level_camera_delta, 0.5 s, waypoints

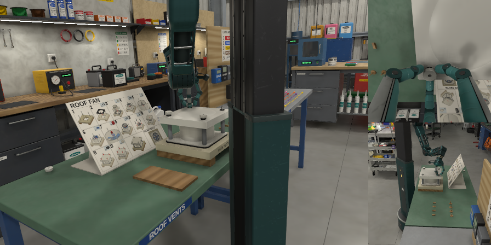R 13 240 1242, 0 100 -1, -89 -1 -45, 30, tips 0 -23 152, 19 11 152, -21 12 152. Base. Camera 1233, -2 26 97, 100 6 0

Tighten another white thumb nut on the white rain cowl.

R500500500501402500502t500501500i500500500m502499500 B500500500
